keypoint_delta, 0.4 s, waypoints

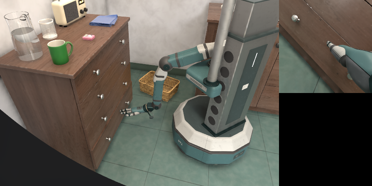R -83 1182 1210, -44 90 4, -89 -44 7, 27, tips 55 104 74, 26 140 101, 6 151 104. Camera 1325, -1 61 79, 100 2 0

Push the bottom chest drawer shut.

R481499504510503498501501499t501501500i500503496m496505494
